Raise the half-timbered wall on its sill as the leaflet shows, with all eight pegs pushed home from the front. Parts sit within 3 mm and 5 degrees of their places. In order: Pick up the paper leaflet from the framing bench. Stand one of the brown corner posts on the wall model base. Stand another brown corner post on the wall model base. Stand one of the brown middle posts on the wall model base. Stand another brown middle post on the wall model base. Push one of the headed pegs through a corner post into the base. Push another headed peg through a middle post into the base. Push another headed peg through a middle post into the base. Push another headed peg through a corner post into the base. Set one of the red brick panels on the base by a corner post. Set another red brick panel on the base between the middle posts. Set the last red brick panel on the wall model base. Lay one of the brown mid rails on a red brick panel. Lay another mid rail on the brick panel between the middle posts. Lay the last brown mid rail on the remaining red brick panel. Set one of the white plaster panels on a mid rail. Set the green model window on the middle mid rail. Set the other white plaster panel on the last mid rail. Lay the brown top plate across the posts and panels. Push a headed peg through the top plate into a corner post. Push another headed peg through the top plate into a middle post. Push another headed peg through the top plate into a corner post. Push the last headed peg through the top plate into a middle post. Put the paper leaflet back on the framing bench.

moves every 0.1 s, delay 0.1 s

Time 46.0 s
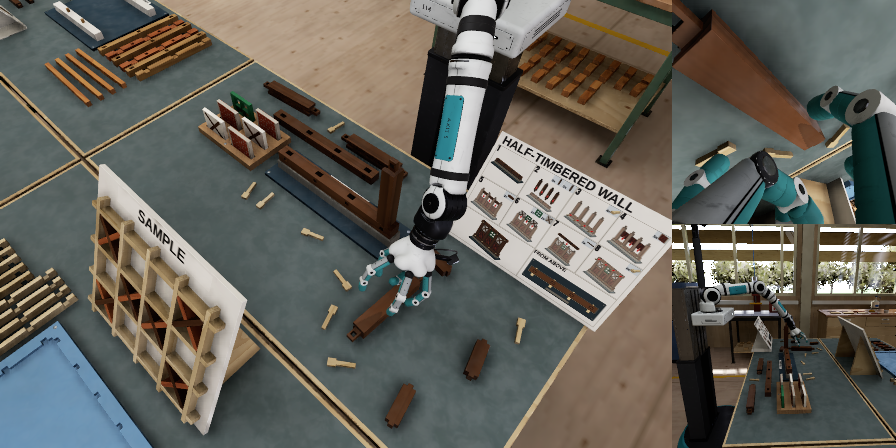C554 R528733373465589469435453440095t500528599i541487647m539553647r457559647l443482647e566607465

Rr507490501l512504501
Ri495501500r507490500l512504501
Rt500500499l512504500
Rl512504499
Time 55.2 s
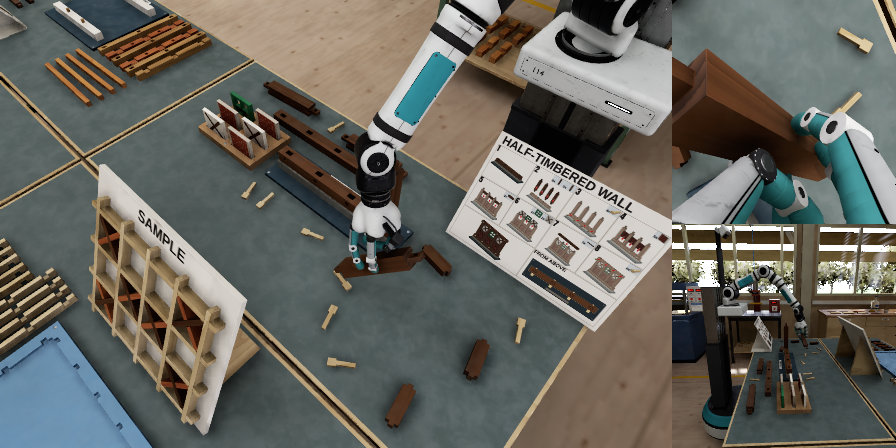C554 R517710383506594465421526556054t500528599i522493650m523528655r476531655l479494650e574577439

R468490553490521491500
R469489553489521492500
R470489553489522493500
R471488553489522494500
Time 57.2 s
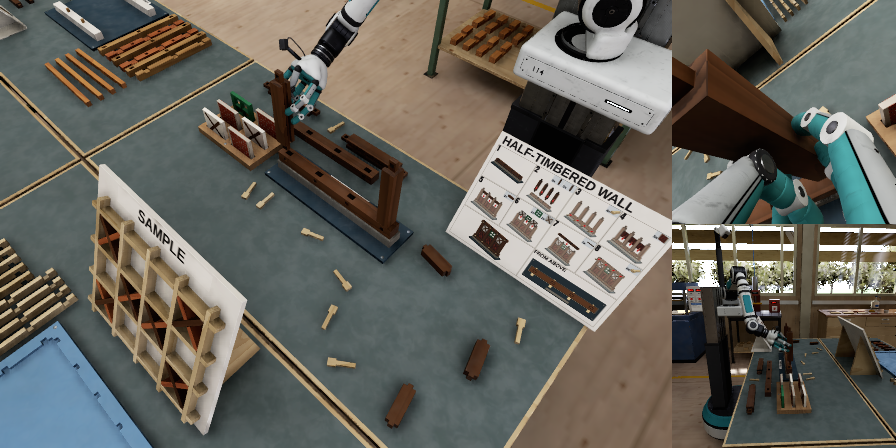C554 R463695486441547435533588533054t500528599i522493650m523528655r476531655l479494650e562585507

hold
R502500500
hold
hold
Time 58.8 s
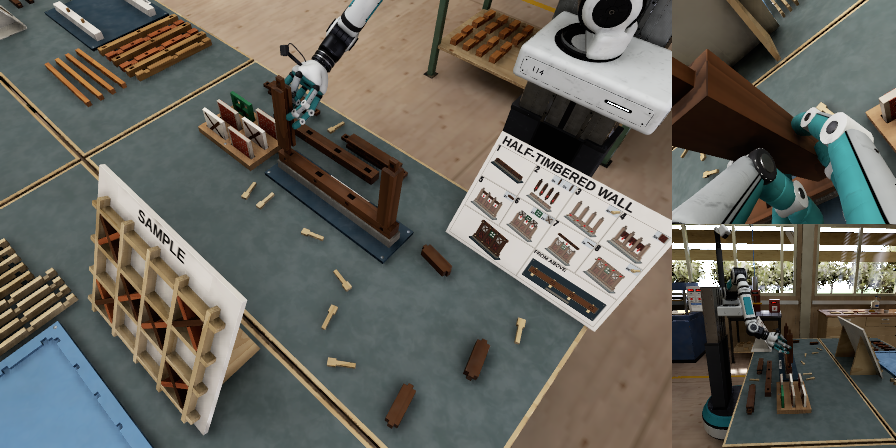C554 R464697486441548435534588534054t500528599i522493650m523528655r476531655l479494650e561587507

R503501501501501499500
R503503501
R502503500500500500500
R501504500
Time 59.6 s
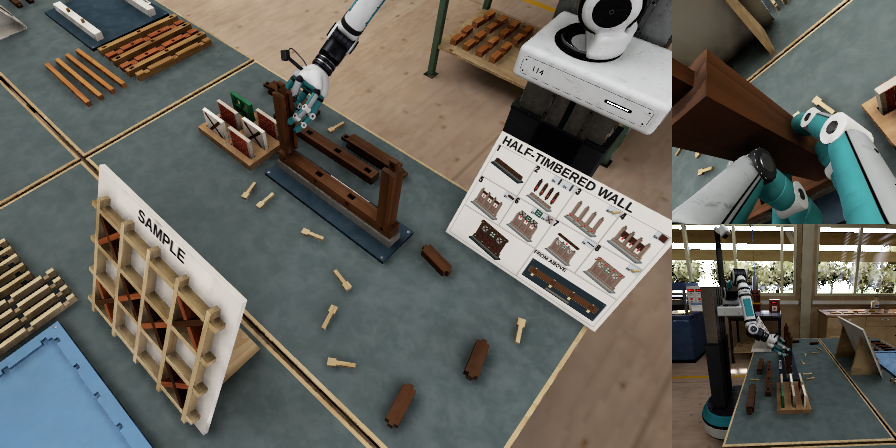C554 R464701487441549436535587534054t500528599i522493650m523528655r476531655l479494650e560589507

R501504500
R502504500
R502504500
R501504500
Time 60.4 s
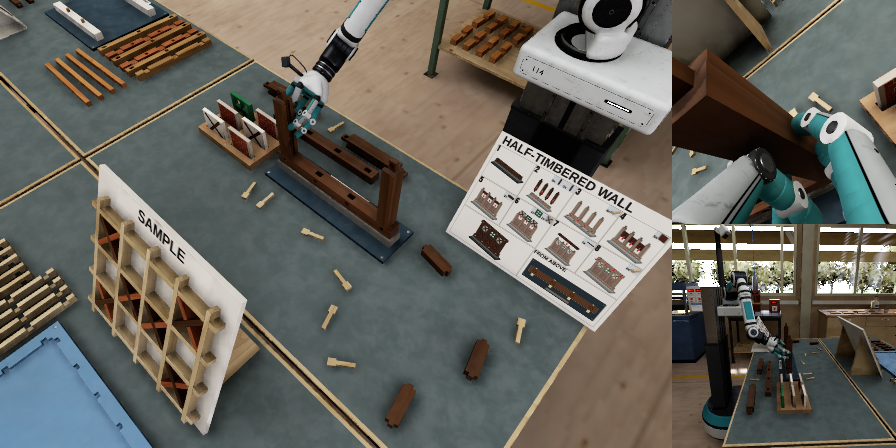C554 R464706487441549436535587534054t500528600i522493650m523528655r476531655l479494650e559593508

hold
hold
Ri504499500m507509500r493509500l496499500
Ri507498499m503507499r496507499l493498500
Ri507498499m502508499r498508499
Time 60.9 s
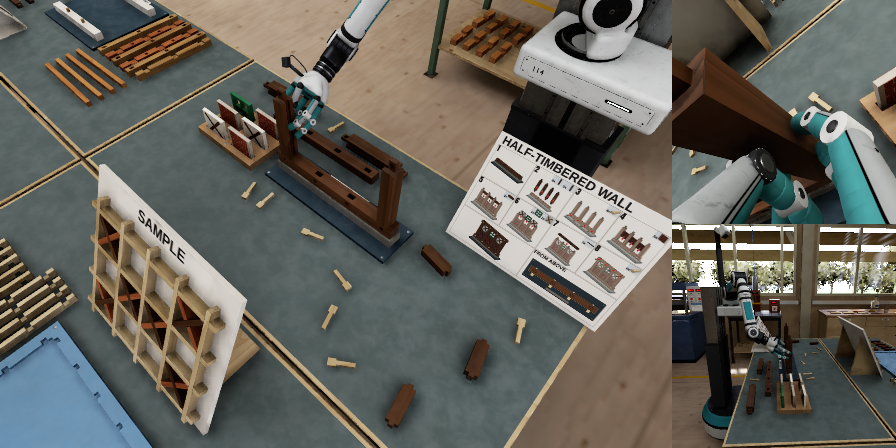C554 R464706487441549436535587534058t500528599i523492650m525530655r473533655l478493650e558593508

Ri507498499m503507498r497507498l493498499
Ri507498499m504507498r496506498l493498499
Ri507498499m504506498r495506498l493498499
Ri506498498m504506498r496506498l493498499
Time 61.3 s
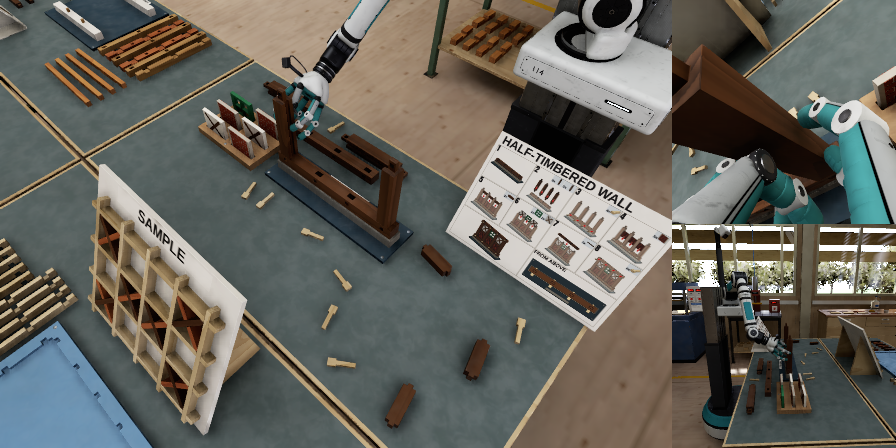C554 R464707487441549436535587534069t500528600i532490648m528539653r470541653l470490649e558594508

Rm504506497r496506497l494498498
Rm504506497r496506497
Rm504506497r496506497l498499499
Rm504506497r497505497
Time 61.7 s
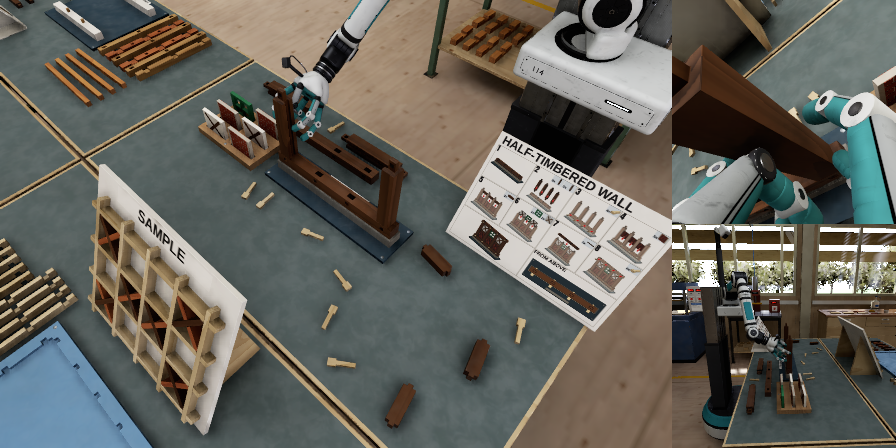C554 R464707487441549436535587534079t500528599i536488646m533545650r465548650l464488647e558594508

Rm503504497r499502497
Rr500499498
hold
hold
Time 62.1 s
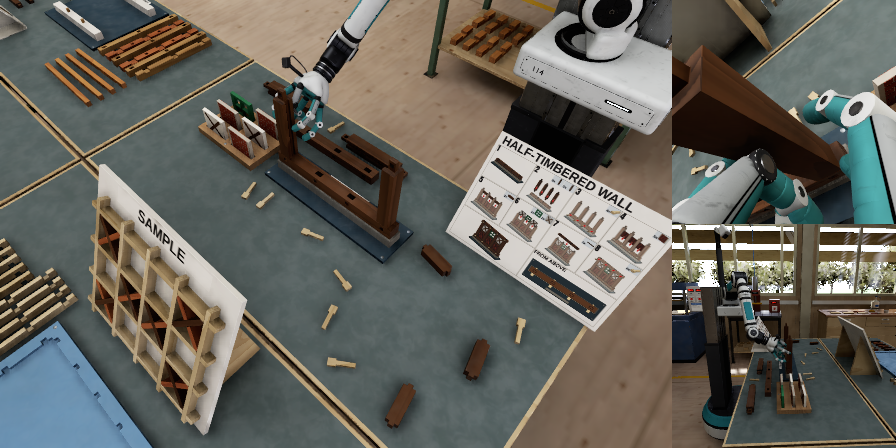C554 R464707487441549436535587534085t500528599i536488646m536550647r464549647l463488647e558593508

hold
R511491510
R520484522501499500500
R522482530506495501500
R518486533513489501500
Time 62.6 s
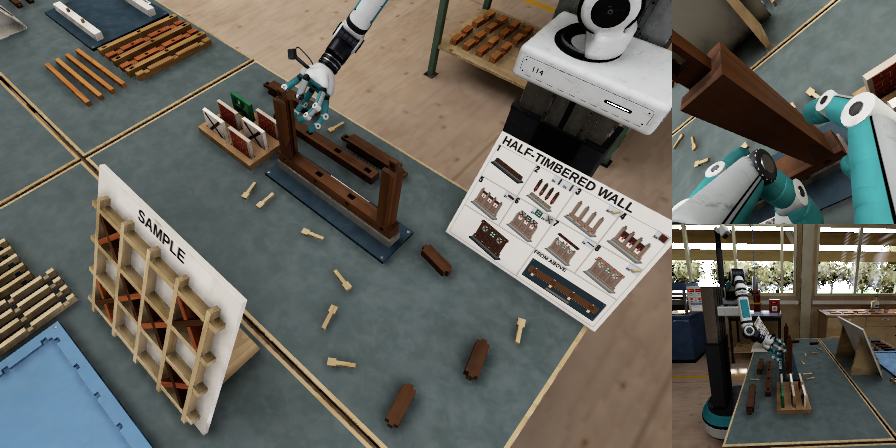C554 R470703493442550436535586536085t500528600i536488646m536550646r464549647l463488647e561589510

R508496535521484501500
R499506537527481502500
R493513538529480502500
R491516538530481502500
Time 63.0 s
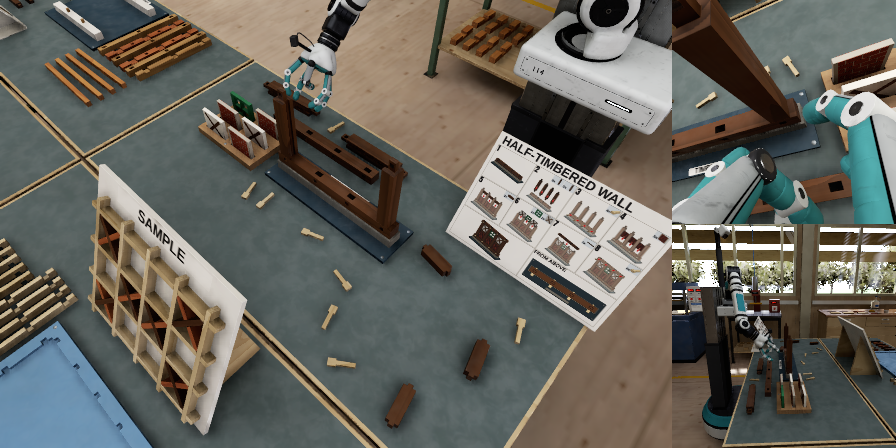C554 R472703509455569443519569569085t500528599i537488646m536550646r464549647l463488647e564585515

R491516537530481502500
R491516536530481502500
R491516537530481502500
R492516537529480501500
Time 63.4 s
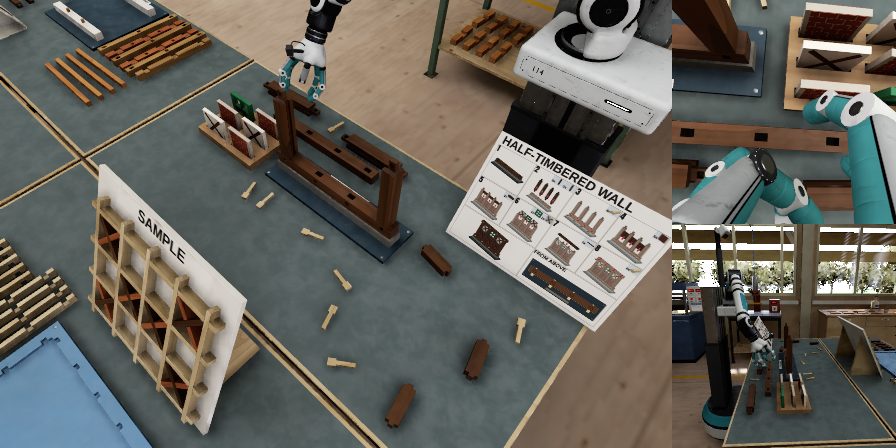C554 R468711526467588467493532594085t500528600i537488646m536550646r464549647l463488647e562591515

R492515537529480501500
R492515538529480501500
R491515539529479501500
R490516540529479500500
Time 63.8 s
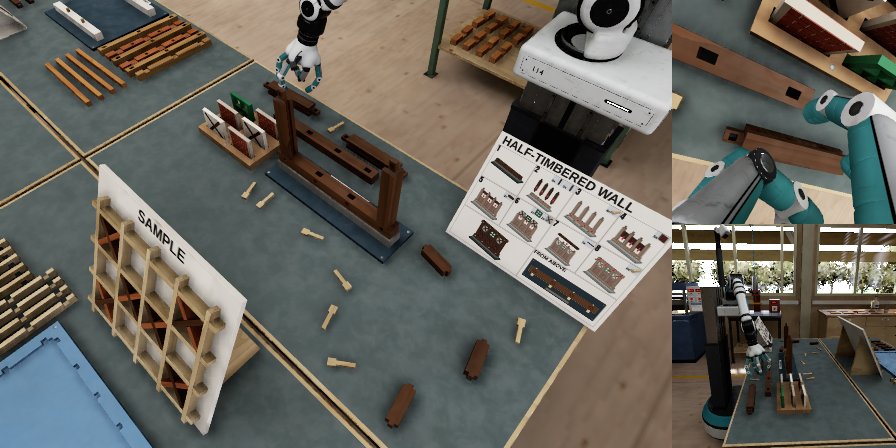C554 R465719544471596498463491593085t500528599i537488646m536550646r464549647l463488647e560598514

R491518538528479501500
R492520533526479501500
R494520522520483501500
R497519512514488501500
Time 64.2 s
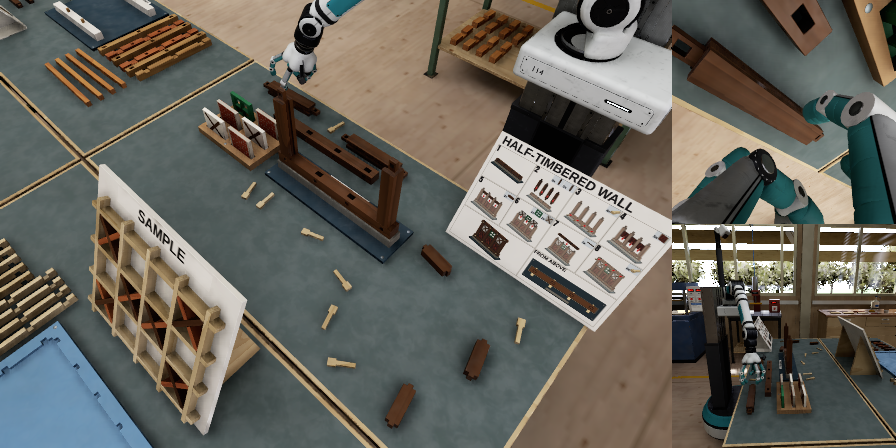C554 R460727561467591525438459567085t500528599i537488646m536550646r464549647l463488647e557608514

R500514505508493501500
R501510501
hold
hold
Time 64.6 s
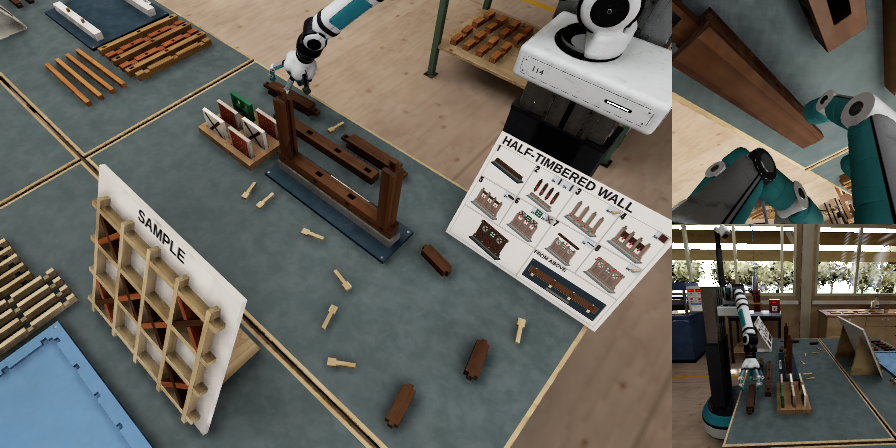C554 R460733563464588530432453557085t500528600i537488646m536550646r464549647l463488647e557614514

hold
hold
R502506499
R502513499
R501519499
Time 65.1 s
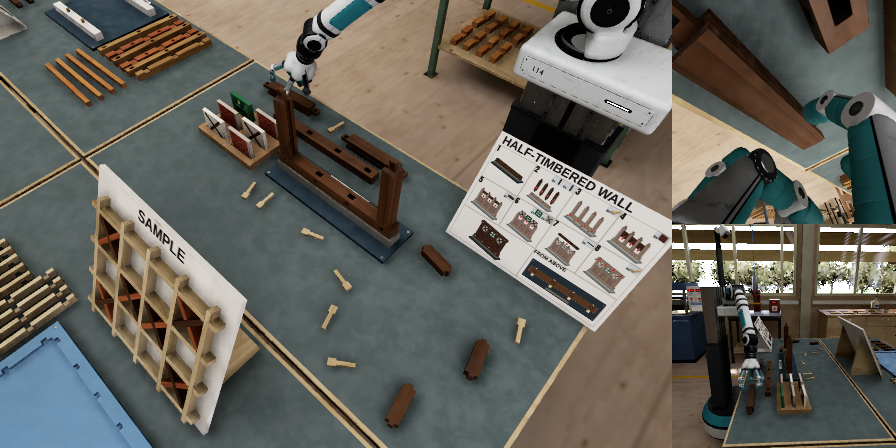C554 R460734563464588531433453557085t500528599i537488646m536550646r464549647l463488647e557615514

R501520499
R502518499
R501512500
R501508500
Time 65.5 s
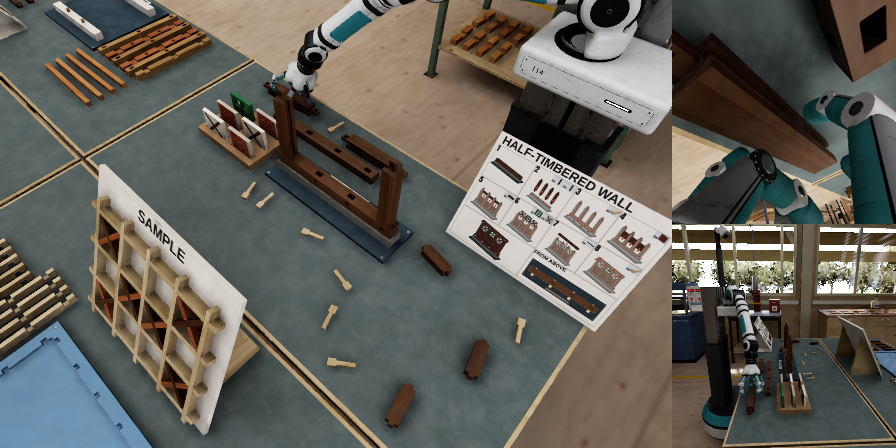C554 R460743563464588530433453557085t500528600i537488646m536550646r464549647l463488647e556623514

R501505500
R502503500
R501500500
hold
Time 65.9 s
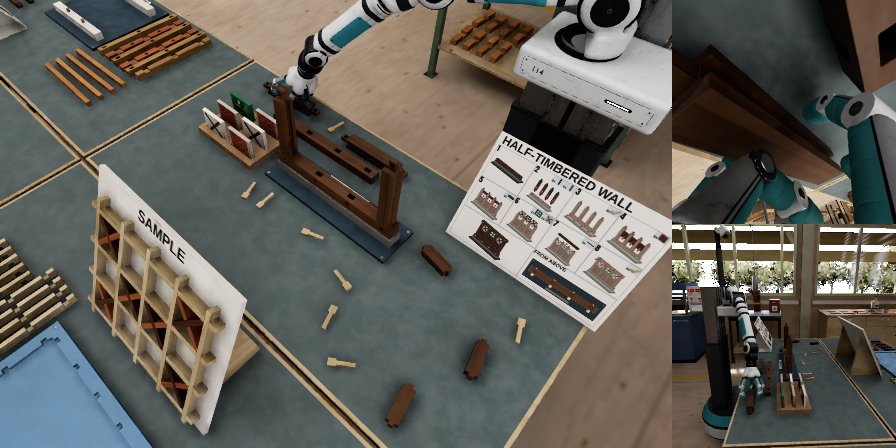C554 R460746563464588530433453557085t500528599i537488646m536550646r464549647l463488647e557627514

hold
Ri492503501m494492500r507490499l510503500
Ri493502502m494492502r506492502l507502502
Ri493502502m496494503r504495503l507503501
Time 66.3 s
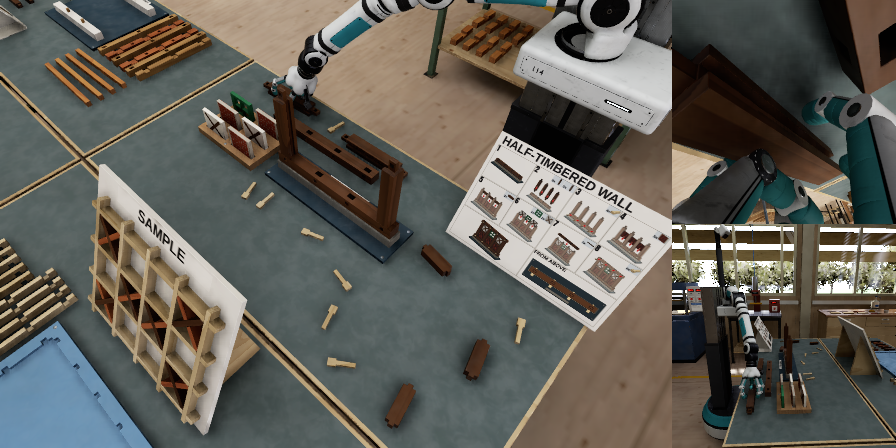C554 R460746563464588531433453557078t500528599i534489647m534546647r467545647l467489647e557627514

Ri493502501m496494503r504494503l507503501
Ri493503501m496494503r504494503l508503500
Ri491503500m496494502r505494502l508503500
Ri490503498m496494502r505494502l510503498
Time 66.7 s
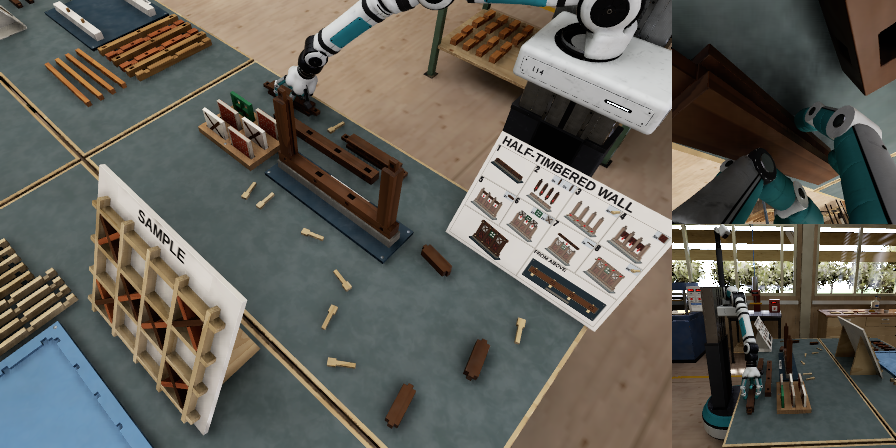C554 R460746563464588531433453557067t500528600i526492649m529539650r472538651l475492649e557627514

Ri488504497m495494502r505494502l511503497
Ri488504496m495494502r504494502l511503496
Ri487504495m495494501r505494501l512503496
Rm495494501r505494501l513503495
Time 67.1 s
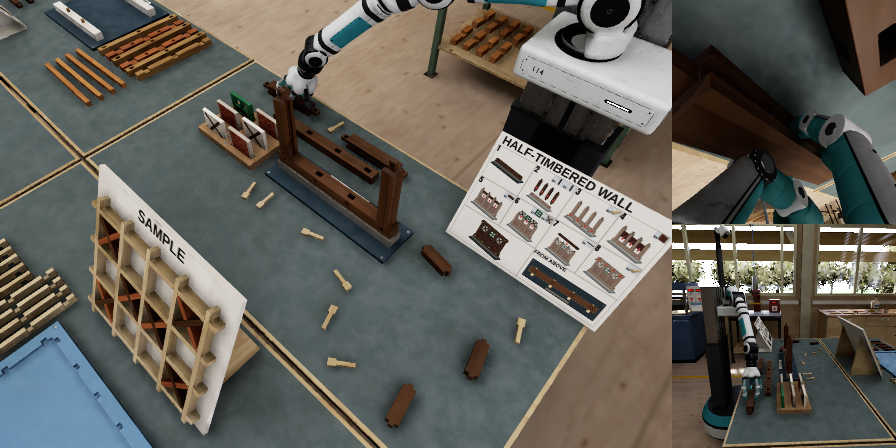C554 R460746563464588530433453557058t500528599i520494649m525534653r475533653l480494649e557627514

Rm495495501r506495501
R501496500m493495501r508494500
R501483499i487502494m491494499r509494499
R502468496498501499500r508495499l512502495
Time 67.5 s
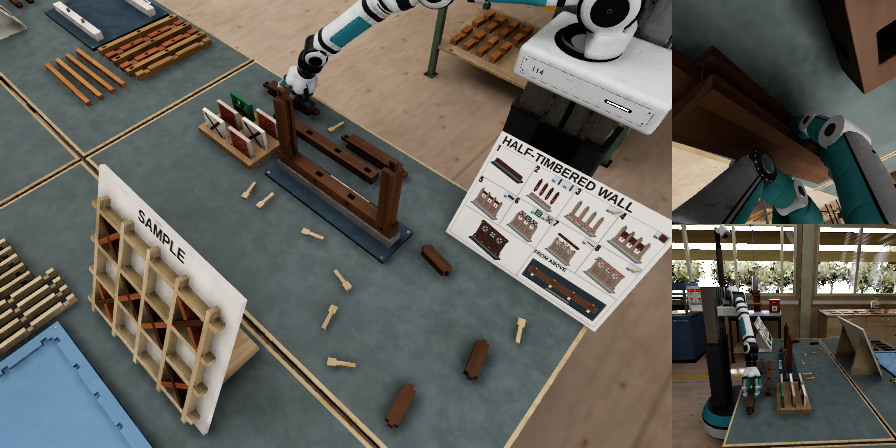C554 R460745563464588531433453557055t500528600i520495650m525531655r476530655l481495649e557627514

R508462482490507498500
R515465465483513497500
R518470455479515497500
R520475451477515497500
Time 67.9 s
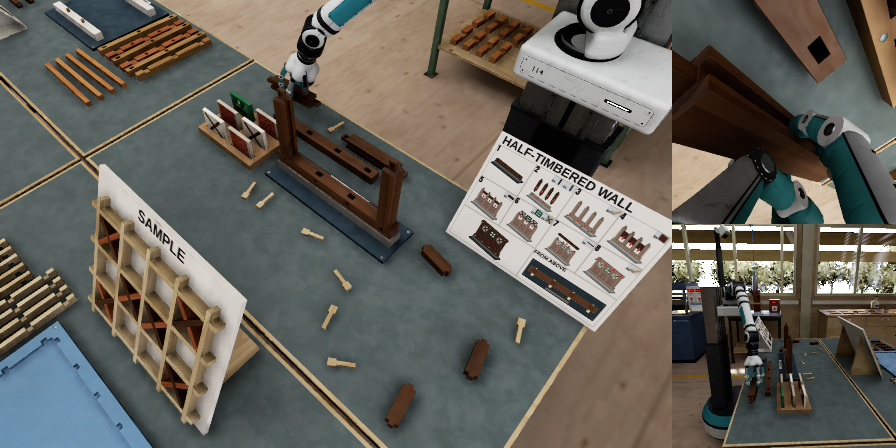C554 R464730552470593519440465572054t500528599i520494650m524530655r476529655l480494650e557609513

R521478450476515497500
R521480450477515498500
R521481450477514498500
R522481449477514498500
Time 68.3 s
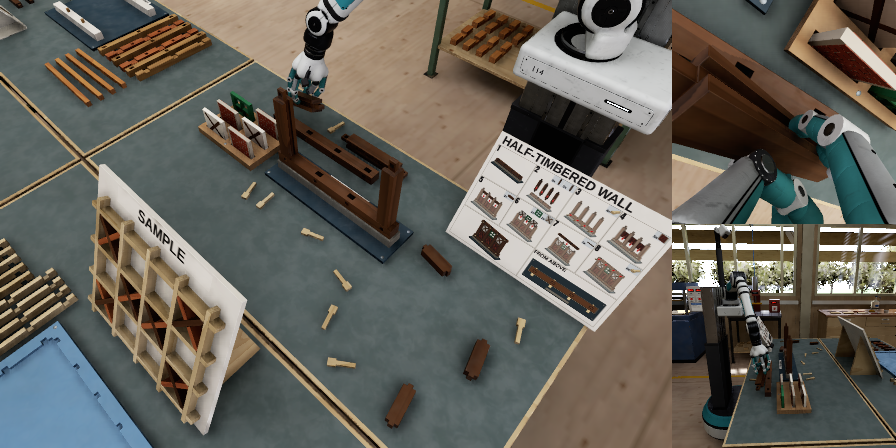C554 R472721530474596493458495591054t500528600i520494650m524530655r476529656l480494650e559593509

R522480449477515499500
R522480450478516499500
R522480450478516498500
R522480450478515498500
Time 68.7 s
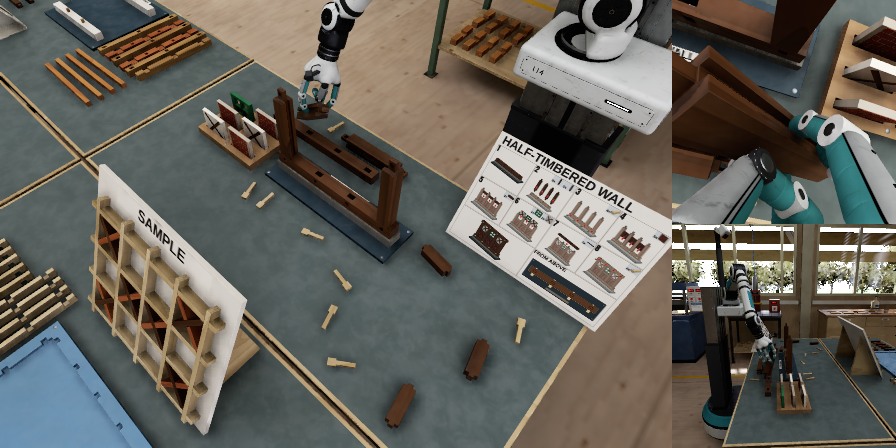C554 R481713507471590469480526595054t500528599i520494649m524530655r476529656l480494650e563581506

R523479451478515499500
R523478451478515499500
R523477451478515498500
R523477451479514498500
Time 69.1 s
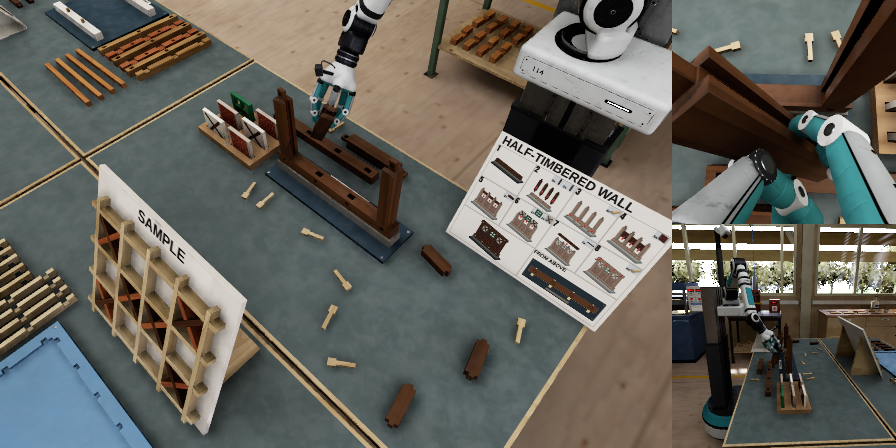C554 R490704485463578450502555584054t500528599i520494649m524530655r476529656l480494650e568571502

R523478452479514499500
R523478451479515499500
R524480451479516499500
R525483451480515499500
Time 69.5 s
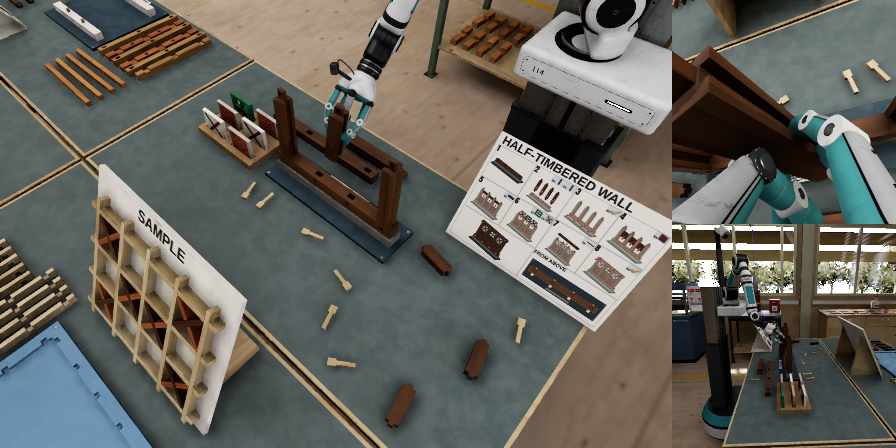C554 R499694463451561438520577560054t500528600i520494649m524530655r476529656l480494650e572564495

R524489456482514498500
R520496463486513498500
R513508479492508499500
R505517494
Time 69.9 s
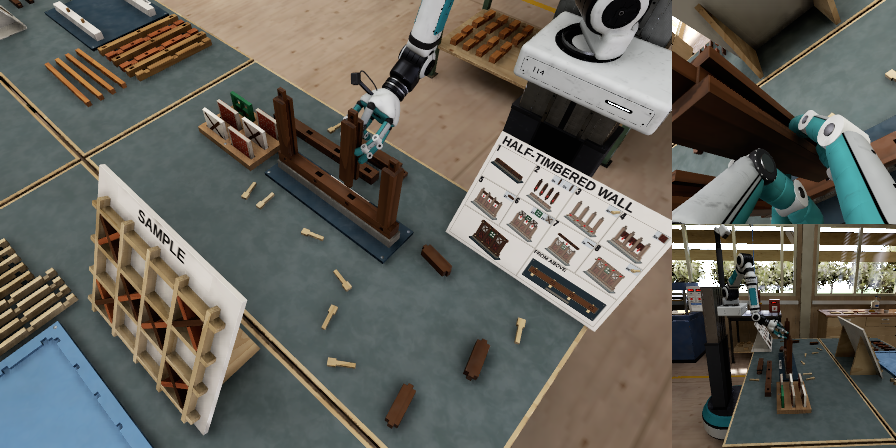C554 R508691445439548436532588536054t500528599i520494649m524530655r476529656l480494650e572562485

R501516501
R501510501
R501504501
hold
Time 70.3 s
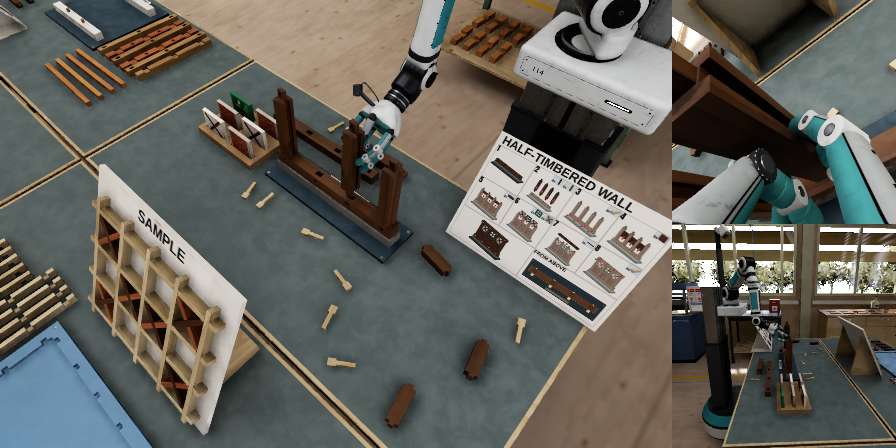C554 R508697445439547436532588534054t500528600i520494649m524530655r476529656l480494650e567568484

R502499500
hold
hold
R501500501500500499500
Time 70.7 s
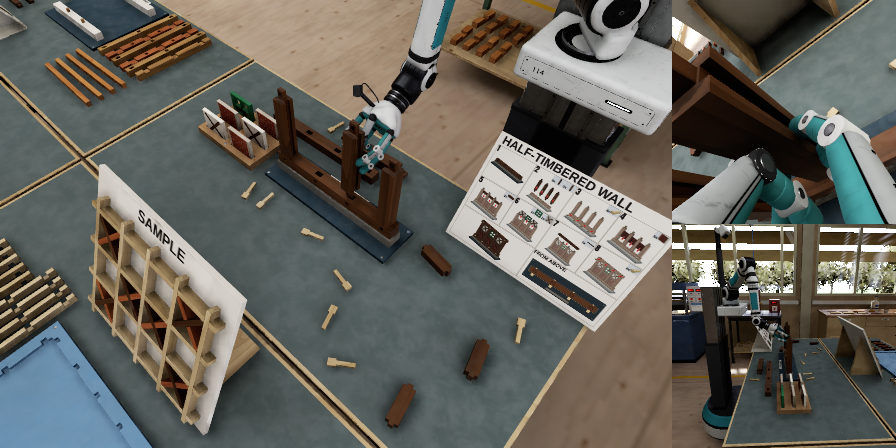C554 R508697445439547436532588534054t500528599i520494649m524530655r476529656l480494650e567568484

R502501502
R502501502500499499500
R502502501500499498500
R501503501
